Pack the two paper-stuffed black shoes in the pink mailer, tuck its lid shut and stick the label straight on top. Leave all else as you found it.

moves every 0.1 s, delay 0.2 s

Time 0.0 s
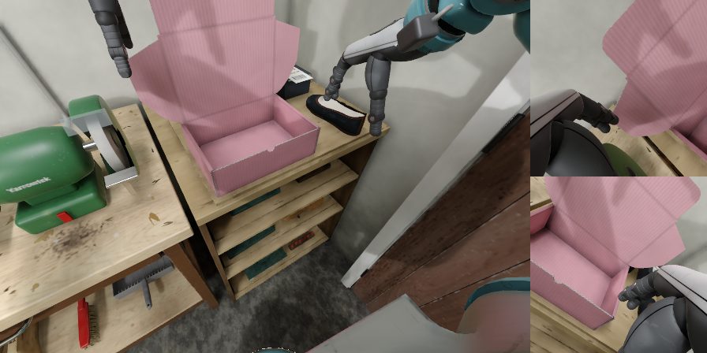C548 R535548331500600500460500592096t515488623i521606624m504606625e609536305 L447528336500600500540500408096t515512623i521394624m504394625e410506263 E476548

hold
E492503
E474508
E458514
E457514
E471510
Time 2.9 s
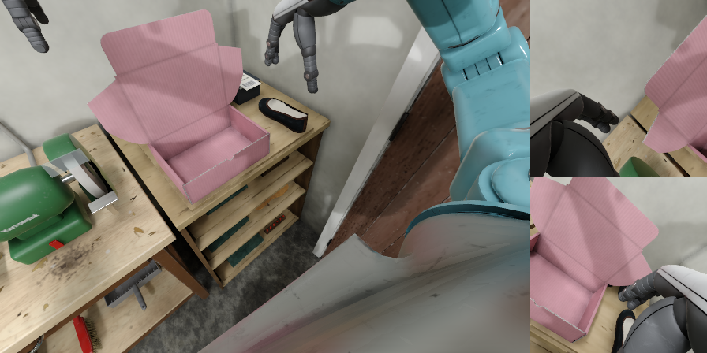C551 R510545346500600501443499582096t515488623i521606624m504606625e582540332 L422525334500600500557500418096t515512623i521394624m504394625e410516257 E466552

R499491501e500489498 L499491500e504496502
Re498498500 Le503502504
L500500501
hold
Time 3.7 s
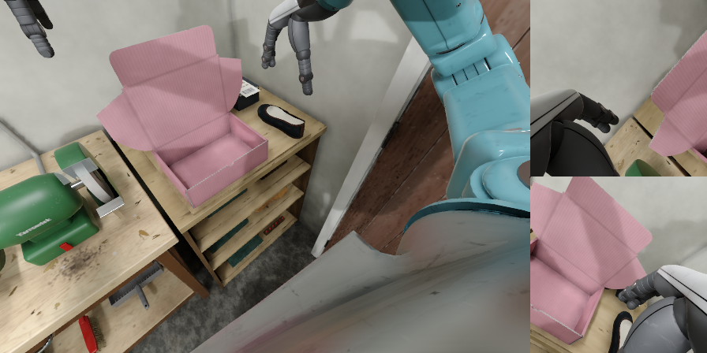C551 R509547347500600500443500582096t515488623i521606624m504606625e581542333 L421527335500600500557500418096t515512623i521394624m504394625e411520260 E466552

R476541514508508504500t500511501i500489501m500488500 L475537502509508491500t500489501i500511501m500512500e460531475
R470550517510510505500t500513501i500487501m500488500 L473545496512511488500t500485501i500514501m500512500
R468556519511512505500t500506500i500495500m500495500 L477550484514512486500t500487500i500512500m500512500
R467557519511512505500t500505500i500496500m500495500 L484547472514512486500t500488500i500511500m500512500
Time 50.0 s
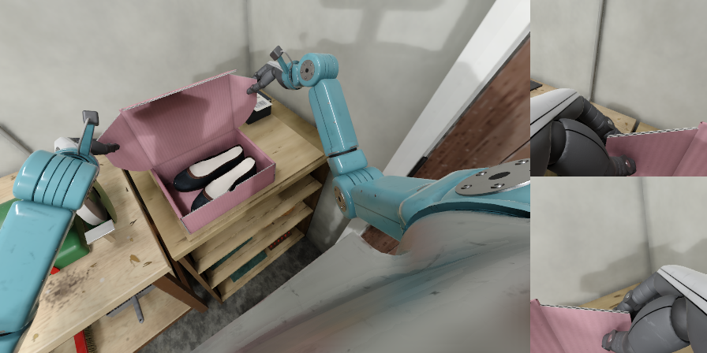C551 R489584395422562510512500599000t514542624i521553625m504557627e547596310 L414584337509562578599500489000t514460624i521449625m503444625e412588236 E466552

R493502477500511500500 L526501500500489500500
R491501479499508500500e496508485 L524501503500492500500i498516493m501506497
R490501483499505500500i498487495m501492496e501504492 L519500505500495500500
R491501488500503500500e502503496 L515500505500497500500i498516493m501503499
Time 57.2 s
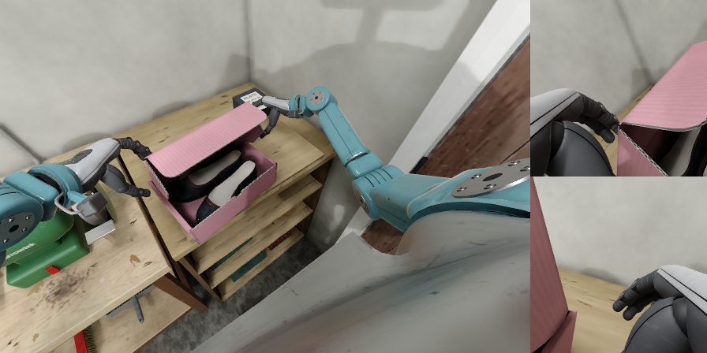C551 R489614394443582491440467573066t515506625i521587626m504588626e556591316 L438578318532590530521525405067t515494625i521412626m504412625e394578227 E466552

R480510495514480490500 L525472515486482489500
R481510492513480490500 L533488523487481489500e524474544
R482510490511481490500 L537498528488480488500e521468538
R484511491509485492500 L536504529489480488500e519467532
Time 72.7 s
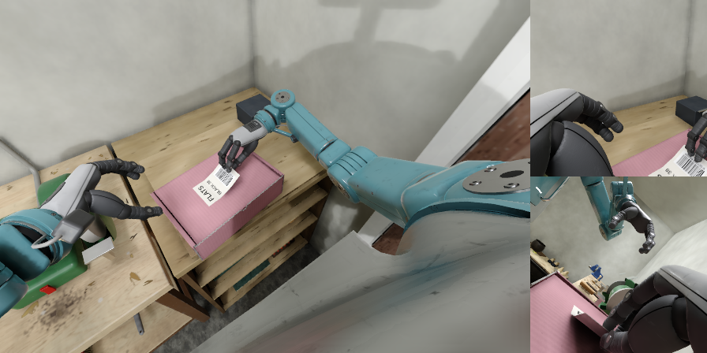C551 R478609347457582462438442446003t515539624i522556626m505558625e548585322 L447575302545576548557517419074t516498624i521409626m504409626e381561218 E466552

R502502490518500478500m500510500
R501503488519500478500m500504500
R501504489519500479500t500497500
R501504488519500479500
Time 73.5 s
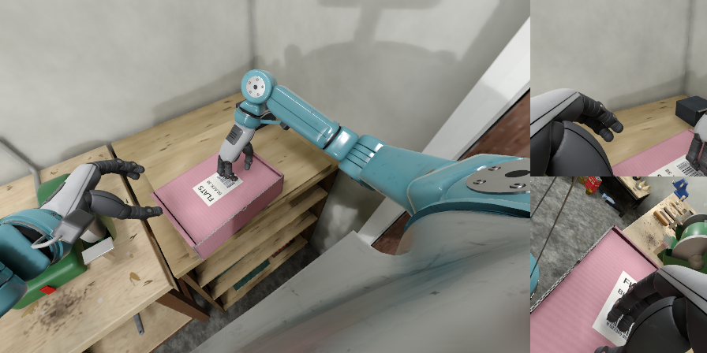C551 R483612343510599509426514435030t515525624i522569626m505569625e552582324 L447576302545576548557517419074t516498624i521409626m504409626e381561218 E466552

hold
hold
hold
hold
R501500499
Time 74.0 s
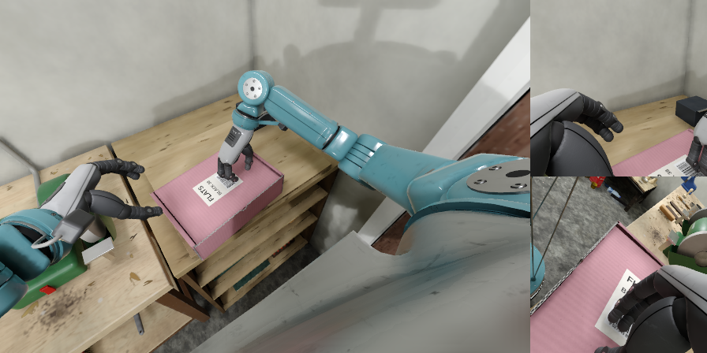C551 R483612343510599509426514435030t515525624i521569626m505569625e552582324 L447575302545576548557517419074t516498624i521409626m504409626e381561218 E466552

hold
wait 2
R500502500
R500504500
R500506500
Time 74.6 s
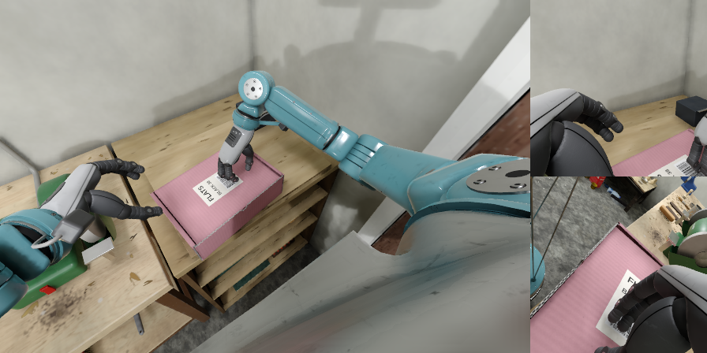C551 R483612343510599509426514435030t515525624i521569626m505569625e552582324 L447576302545576548557517419074t516498624i521409626m504409626e381561218 E466552

R500505500
R498504503
R494503509
R489503516
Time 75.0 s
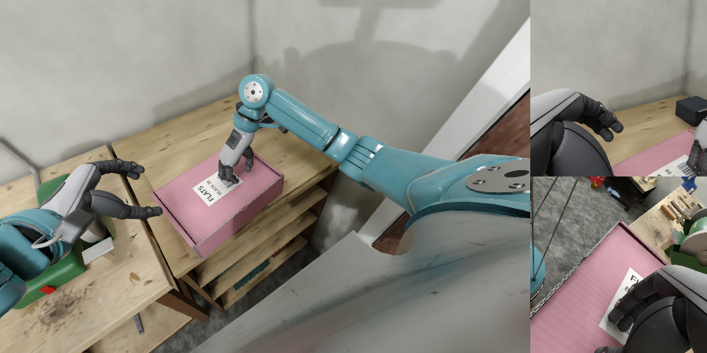C551 R483615343510599509426514435030t515525624i521569626m505569625e552583324 L447575302545576548557517419074t516498624i521409626m504409626e381561218 E466552

R486503521i500501500
R483503515m499501500
R480503501
R487503487i500503501m499502501
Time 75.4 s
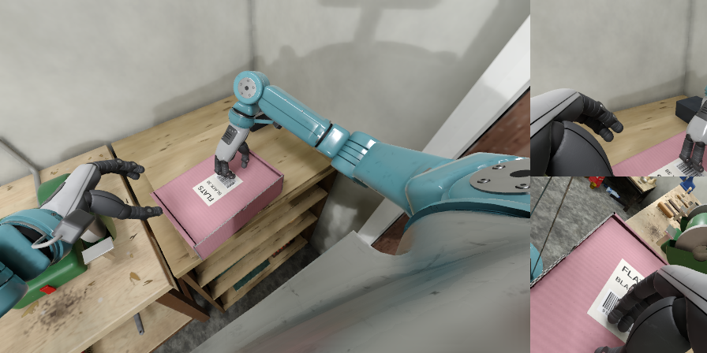C551 R478615349510599509426513434028t515525624i521567625m505568625e545580326 L447575302545576548557517420074t516498624i521409626m504409626e381561218 E466552

R503503479i500505501m500503502
R513504476
R513504475500500499500i501505501
R503504480m500503501
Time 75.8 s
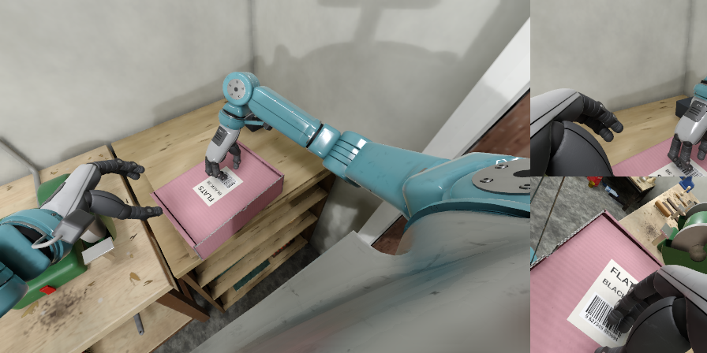C551 R476615343509599509426513435029t515525624i521568625m504568625e547583324 L448576302545576548557517419074t516498624i521409626m504409626e381561218 E466552

R489503490i501504501
R479503502
R476503513i500505501m500504501
R477503513
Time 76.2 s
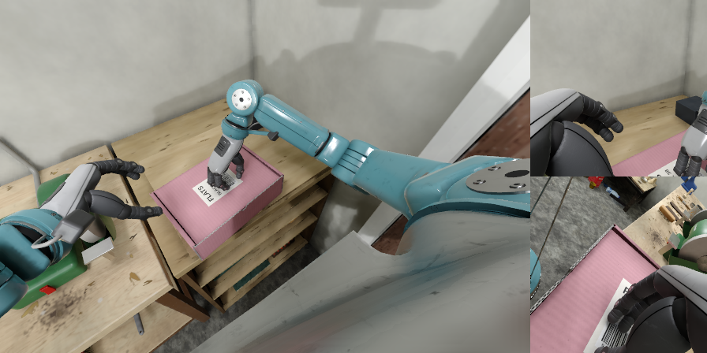C551 R475615337510599509426514435029t515525624i522568625m504568625e545584323 L447575302545576548557517420074t516498624i521409626m504409626e381561218 E466552

R477503501i500505501
R486504488m500503502
R501504479i499505501
R512504475
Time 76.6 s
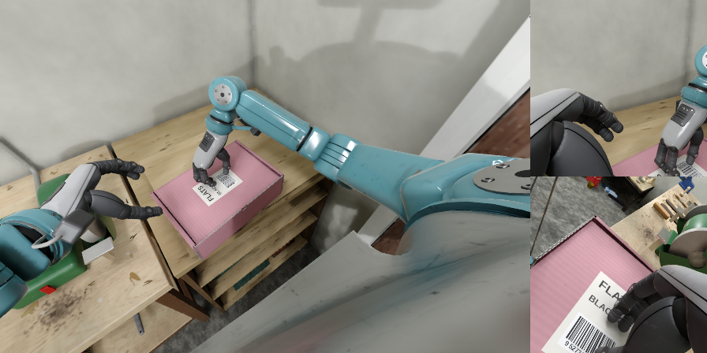C551 R465614339510599509426513434029t515525624i522568625m504569625e537582324 L447576302545576548557517420074t516498624i521409626m504409626e381561218 E466552

R514504475i500505501m500504501
R504504480
R490503488
R481503499i501503501m500502501
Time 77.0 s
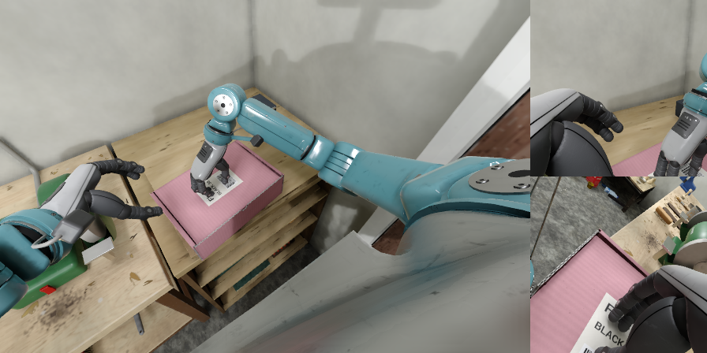C551 R469614330510599510425514435031t515525624i521571626m504570626e542586321 L447575302545576548557517419074t516498624i521409626m504409626e381561218 E466552

R479503510
R482503515
R487503515i499503500
R491504511i499502500
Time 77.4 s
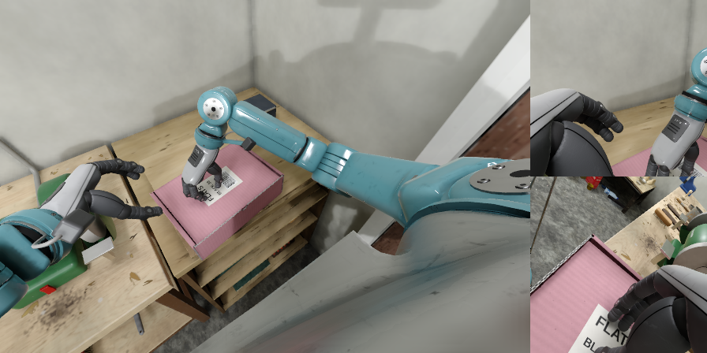C551 R462614331510599509426513434031t515525624i522571626m504570626e535583322 L447575302545576548557517420074t516498624i521409626m504409626e381561218 E466552

Rm500501500
Ri500501500
hold
Ri499500500
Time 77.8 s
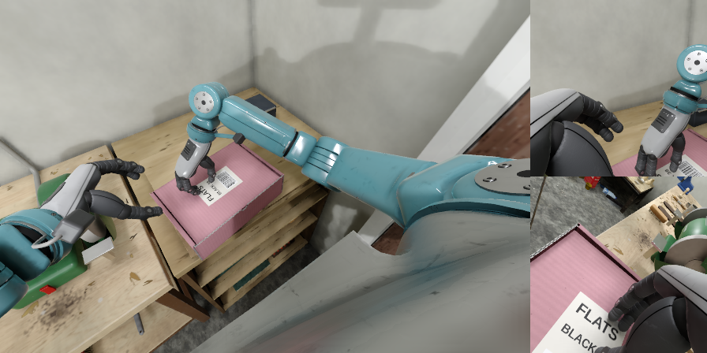C551 R459614334510599509426513434031t515525624i521571625m504570625e532582323 L447575302545576548557517419074t516498624i521409626m504409626e381561218 E466552

R500501501t500497500i499503500m500504500
R501491502t500491500i499510500m500511500
R501477504t500486500i500517500m500518500
R505465515t500483500i500516500m500517500
R510461527t500486500
R513463538i500504500m500504500
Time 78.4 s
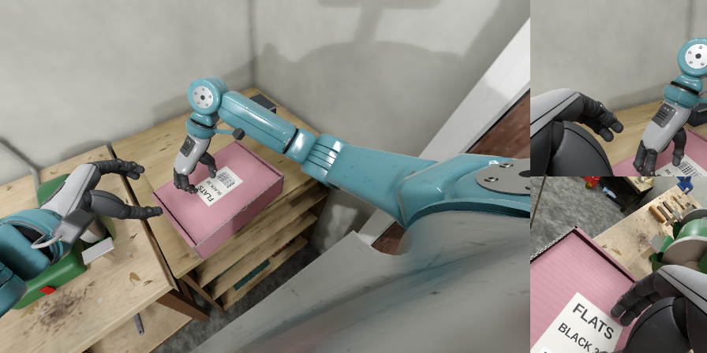C551 R459608335510599509426514434056t515514625i521584626m504584626e531578325 L447575302545576548557517419074t516498624i521409626m504409626e381561218 E466552

R514468542
R512475535e503470516
R509482524e503476512
R505491513
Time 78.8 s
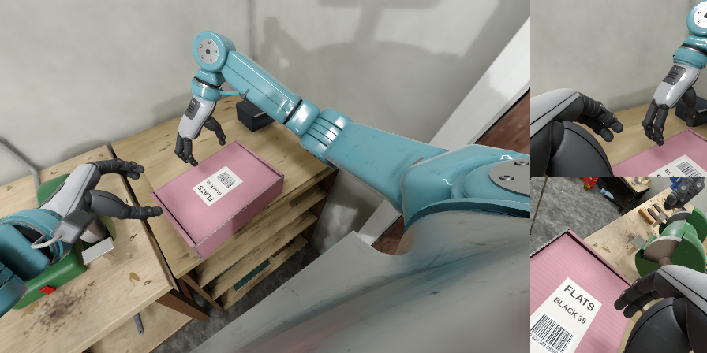C551 R464593350510599509426514434073t515503625i521591626m504591625e531566332 L447575302545576548557517420074t516498624i521409626m504409626e381561218 E466552

hold
hold
hold
hold
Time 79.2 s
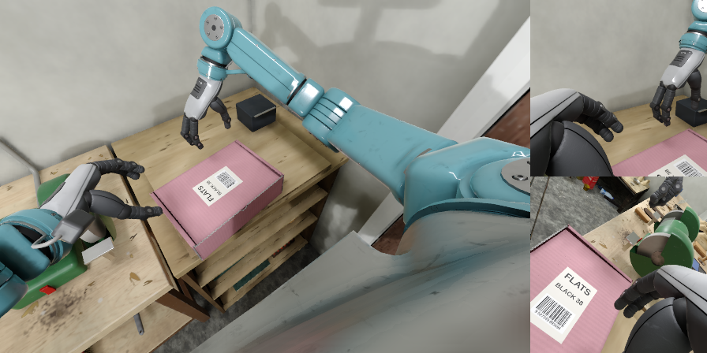C551 R466590355510599509426514435074t515503625i521591626m504591625e531563333 L447575302545576548557517419074t516498624i521409626m504409626e381561218 E466552

hold
hold
hold
hold
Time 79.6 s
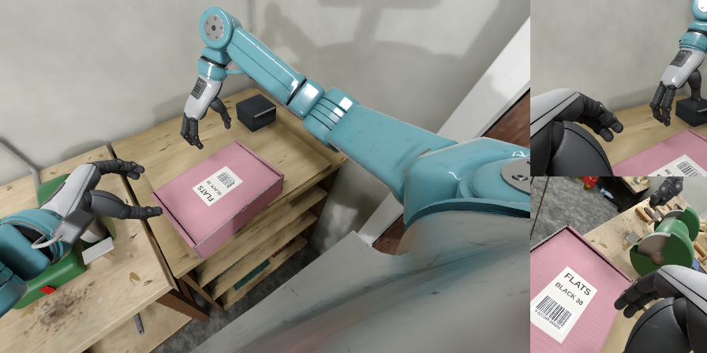C551 R466590355510599509426514435074t515503625i521591626m504591625e531563333 L447576302545576548557517419074t516498624i521409626m504409626e381561218 E466552

hold
hold
hold
hold
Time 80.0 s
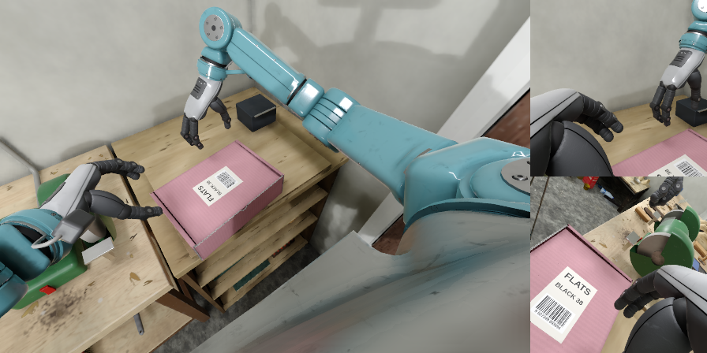C551 R466590355510599509426514435074t515503625i521591626m504591625e531563333 L447576302545576548557517419074t516498624i521409626m504409626e381561218 E466552

done
